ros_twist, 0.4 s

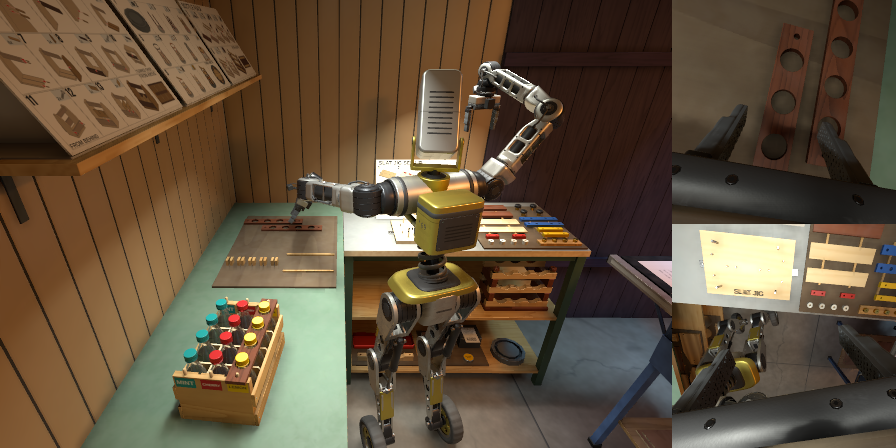R 301 -355 506, 0 0 -100, 0 -100 0, 110. L 616 358 75, 16 50 -85, 95 -31 0, 75. Base. Camera -934 639 826, 85 -27 -45, -31 -95 0

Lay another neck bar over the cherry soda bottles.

right_twist: {linear: {x: 0.000, y: 0.000, z: 0.000}, angular: {x: 0.00, y: 0.00, z: 0.00}}
right_gripper: {position: 0.110}
left_twist: {linear: {x: 0.000, y: 0.001, z: -0.013}, angular: {x: 0.00, y: 0.00, z: 0.00}}
left_gripper: {position: 0.075}
cmd_vel: {linear: {x: 0.000, y: 0.000}, angular: {z: 0.000}}
